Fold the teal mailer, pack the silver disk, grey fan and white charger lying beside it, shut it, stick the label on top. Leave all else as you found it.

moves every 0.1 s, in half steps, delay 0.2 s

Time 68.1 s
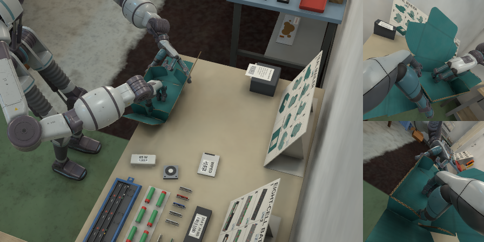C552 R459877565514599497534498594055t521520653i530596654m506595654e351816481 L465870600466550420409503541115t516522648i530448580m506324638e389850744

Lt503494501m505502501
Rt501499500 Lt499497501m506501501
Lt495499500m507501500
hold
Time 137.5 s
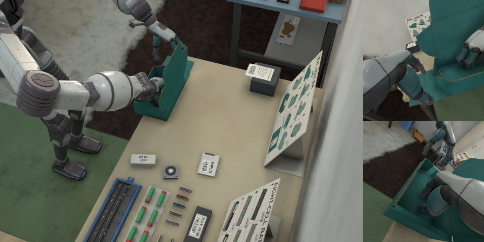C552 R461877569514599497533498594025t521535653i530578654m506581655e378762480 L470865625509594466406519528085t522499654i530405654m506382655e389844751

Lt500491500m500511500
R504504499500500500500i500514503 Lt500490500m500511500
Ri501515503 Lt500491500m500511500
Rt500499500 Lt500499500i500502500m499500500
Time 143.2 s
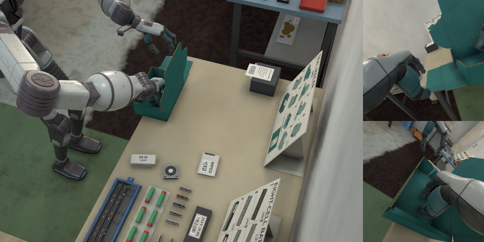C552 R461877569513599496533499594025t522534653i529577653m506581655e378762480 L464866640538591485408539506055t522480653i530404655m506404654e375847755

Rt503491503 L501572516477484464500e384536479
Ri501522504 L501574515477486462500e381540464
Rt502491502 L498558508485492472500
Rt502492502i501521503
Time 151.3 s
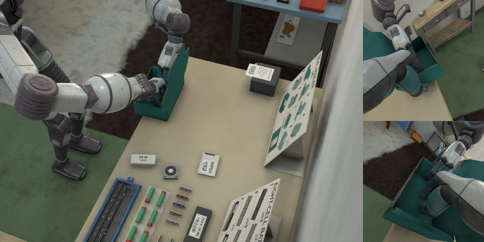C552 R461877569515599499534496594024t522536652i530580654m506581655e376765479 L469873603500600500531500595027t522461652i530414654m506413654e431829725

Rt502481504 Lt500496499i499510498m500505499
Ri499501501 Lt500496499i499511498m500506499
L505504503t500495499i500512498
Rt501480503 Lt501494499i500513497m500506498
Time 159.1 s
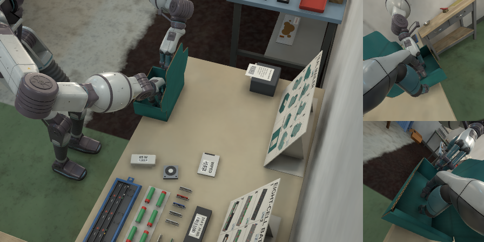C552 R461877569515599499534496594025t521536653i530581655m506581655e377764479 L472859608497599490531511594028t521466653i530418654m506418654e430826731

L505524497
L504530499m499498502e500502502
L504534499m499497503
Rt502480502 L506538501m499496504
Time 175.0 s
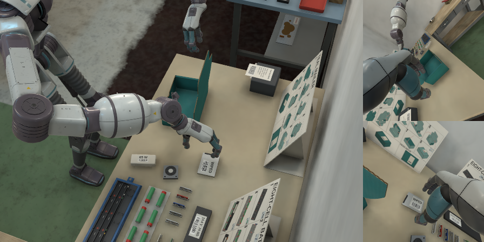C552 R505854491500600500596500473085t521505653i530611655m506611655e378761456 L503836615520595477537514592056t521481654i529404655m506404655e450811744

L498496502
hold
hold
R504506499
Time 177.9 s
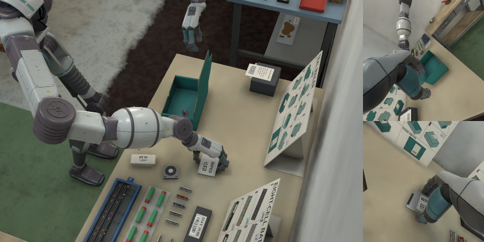C552 R515878490500600500597500474068t521511653i530601655m506599654e391772462 L502835615520595477537514592056t521481654i529404655m506404655e450811744

Ri500495500
hold
Rt501509501m500498500
R496508499t502523499i500487499m500493499
R498502500t503537494i499479496m500489497
R500496498t503540492i499476495m501488497
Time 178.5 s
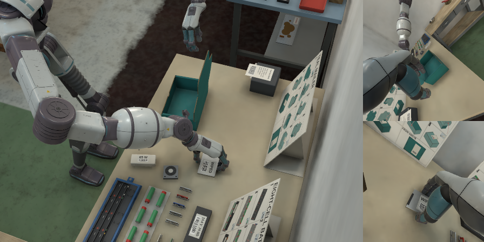C552 R515878490500600500597500474066t521511653i530598655m506598654e391773462 L502835615520595477537514592056t521481654i529404655m506404655e450811744

R500488498t503540492i499474494m501486497
R498484500i500475495m500486498
R500478500m500489498
R502466498t503531492e497478497
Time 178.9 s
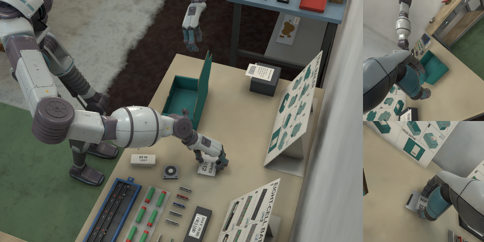C552 R514876490500600500597500474047t521524653i529589654m506594654e390772461 L502835615520595477537514592056t521481654i529404655m506404655e450811744

R500462500m500489497e497474497
R500464502
R500480502
hold
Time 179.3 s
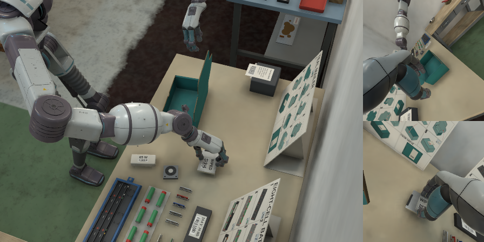C552 R514869490500600500597500474046t521524653i530589654m506593654e389768460 L502835615521595477537514592056t521481654i529404655m506404655e450811744

hold
R465482513
R427464527500498500500
R418458530500484500500e431474471
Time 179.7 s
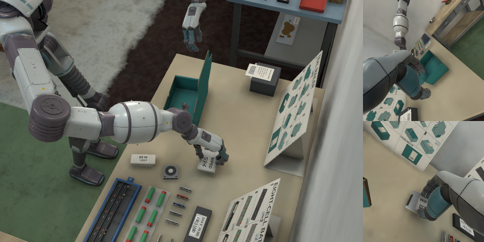C552 R514868490500600500597500474047t521524653i530589654m506593654e389767460 L503835615520595477537514592056t521481654i529404655m506404655e450811744

R429466526500468500500e439470477
R440470522502458502500
R444476521502456502500
R444472523502456502500
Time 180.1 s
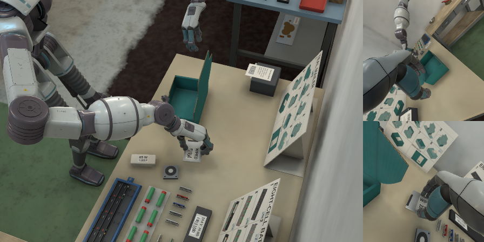C552 R498859496501600499599499489047t521524653i530589654m506593654e375762455 L502835615521595477537514592056t521481654i529404655m506404655e450811744

R442470524502456502500
R444470531502456502500e461474492
R451472539502456500500e471476494
R461476547502456500500
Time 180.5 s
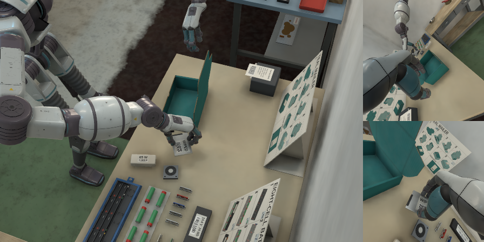C552 R486853501500600499598500522047t520524653i530589654m506593654e364757451 L502835615520595477537514592056t521481654i529404655m506404655e450811744

R472482555502454502500
R487482561502454502500
R496490567502456502500
R508494569502456502500
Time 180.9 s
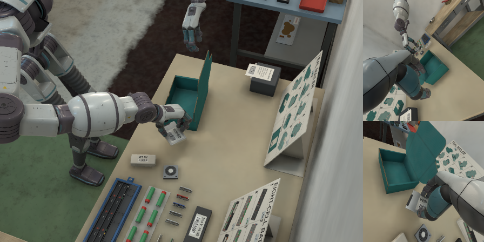C552 R478848511501600499585500552047t520524653i530589654m506593654e360754450 L502835615521595477537514592056t521481654i529404655m506404655e451812744

R514496566500456502500e558506514
R518498567500456502500e564508518
R518498567502456500500e569512523
R517502565502456500500
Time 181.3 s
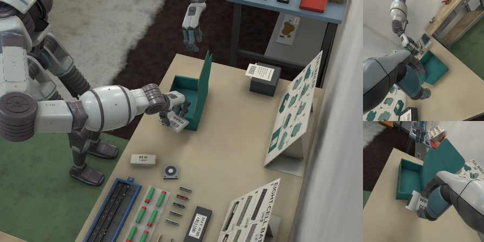C552 R480847525500600499564501577047t520524653i530589654m506593654e369756453 L502835615521595477537514592056t521481654i529404655m506404655e451811744

R518498567502458500500
R521500576500470502500e571510530
R524502587500484500500e573498534
R525516593e574500538
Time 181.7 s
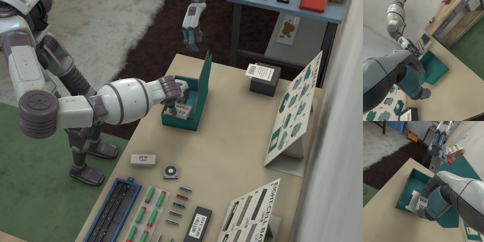C552 R483847540500600500537500593047t520524653i530589654m506593654e383759457 L502835615520595477537514592056t521481654i529404655m506404655e450811744

R524534587e569510539
R521564566e558528535
R518584541e541542527
R511602517e526554520
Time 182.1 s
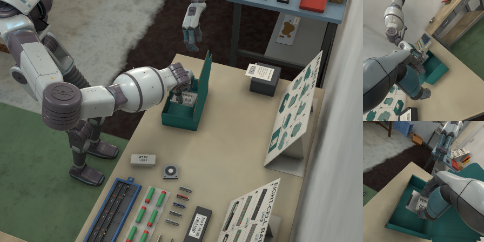C552 R489852559500600500533500595047t520524653i530589654m506593654e399760465 L502835615520595477536514592056t521481654i529404655m506404655e450811744

R505598503e517554516
R502568498
R500536498
R500518498
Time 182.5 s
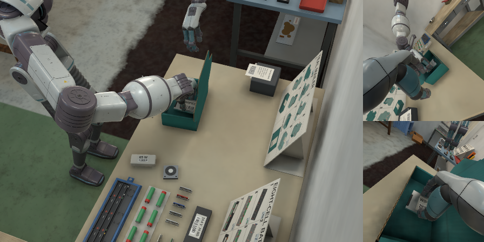C552 R491872563499600500533500594047t520524653i530589654m506593654e407770471 L503835615520595477537514592056t521481654i529404655m506404655e450811744

R498516498
R498512498
hold
hold
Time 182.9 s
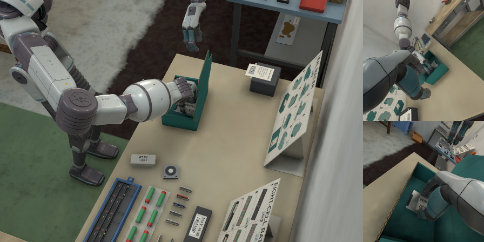C552 R491875563500600501533499594047t520524653i530589654m506593654e407773471 L502835615521595477537514592056t521481654i529404655m506404655e450811744

hold
R498508498t504531492m500489497
R498506498t503521496i500490498m500495498
Rt502502500i500505501m500505500
Rt501488500i500515500m500511500
Rt501485500i500517500m499512500
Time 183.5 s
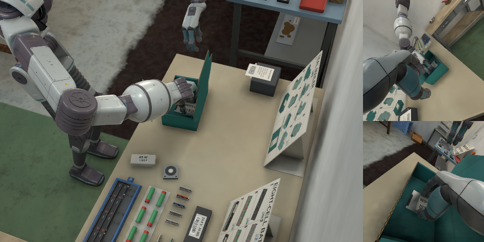C552 R491875563500600501533499594047t520524653i530589654m506594654e407774471 L502835615520595477537514592056t521481654i529404655m506404655e450811744

Rt501483500i500517500
Rt501488500i500505500m500503500
R500498500t500497500
R498486500t500502500i500498500
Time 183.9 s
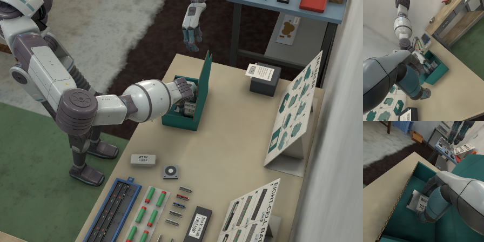C552 R491876563500600500533500594075t521511653i530606654m506605654e407774471 L502835615520595477537514592056t521481654i529404655m506404655e450811744

R498472500t500504500
R496440499e494462491
R495410497e485444485
R492394488e476442480
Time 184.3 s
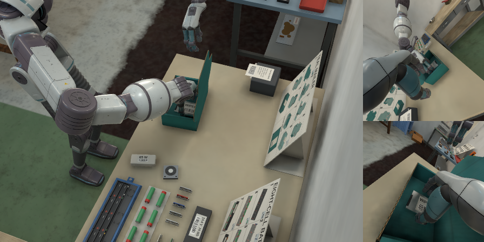C552 R491873562500600500533500594077t522509653i530606654m506606654e406772471 L502835615520595477537514592056t521481654i529404655m506404655e450811744

R487400475e464450476
R482420449500498502500e453468472
R479440424500494502500e444482468
R477468407500490502500e438498466
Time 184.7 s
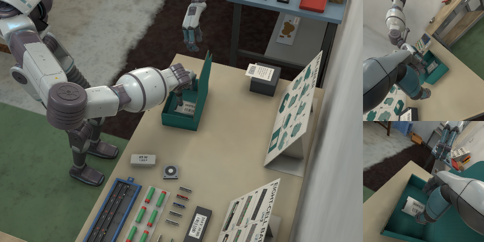C552 R489853560501600500533500594076t522510653i530606654m506606654e401760466 L502835615520595477537514592056t521481654i529404655m506404655e450811744

R477488399502490502500e439510469
R475496395500490502500e442512473
R475500395500488502500e446510476
R477502397500488502500e453508482
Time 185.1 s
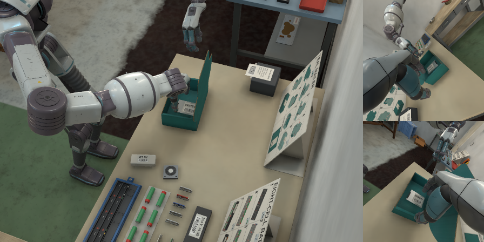C552 R484844541501600500528500596076t522510653i530606654m506606654e388759459 L502835615521595477537514592056t521481654i529404655m506404655e450811744

R477506395500488502500e458510485
R480504393500488502500e464506488
R480508393498488502500e468508489
R484514394498488502500e477508493
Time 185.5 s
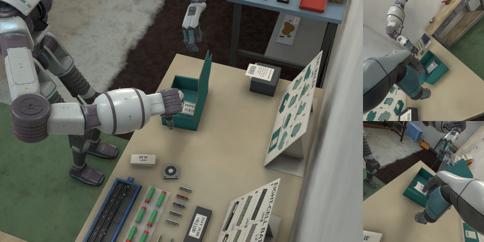C552 R479844519501600500519499598076t522510653i530606654m506606654e377761455 L502835615521595477537514592056t521481654i529404655m506404655e450811744

R486520395500488502500e487510495
R493524396500488502500e498512500
R497534397498490502500e510516502
R504534396498490500500e517514506
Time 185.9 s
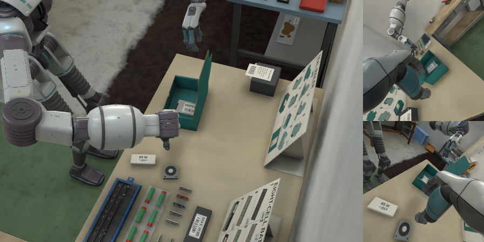C552 R475847494500600501509499600076t522510653i530606654m506606654e371764453 L502835615521595477537514592056t521481654i529404655m506404655e450811744

R502538404498488502500
R502524441
R500512480
hold
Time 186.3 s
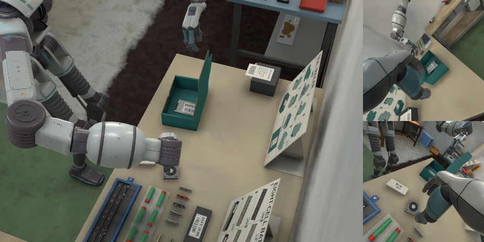C552 R475853476500600501502499600076t522510653i530606654m506606654e373766454 L502835615521595477537514592056t521481654i529404655m506404655e450811744

hold
R498534518498498500500i500499500
R496572536t500501500m500499500
R495594534500498500500e515534507
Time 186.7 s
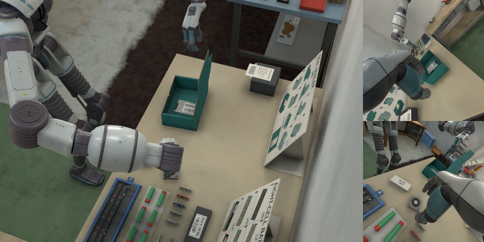C552 R475854473500600500501500600076t522510653i530606654m506606654e374767454 L502835615520595477537514592056t521481654i529404655m506404655e450811744

R498586520e521530508
R498562510
R499538504
R500524500
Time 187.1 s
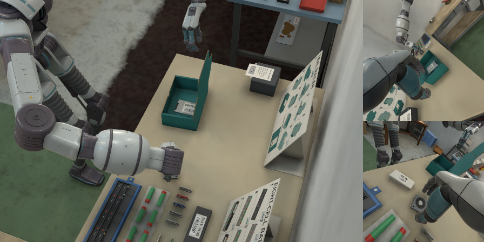C552 R474871479500600500500500600075t522510653i530605654m506605654e377773456 L502835615520595477537514592056t521481654i529404655m506404655e450811744

R500522500
R500514500500498500500
hold
R500504500500500500500
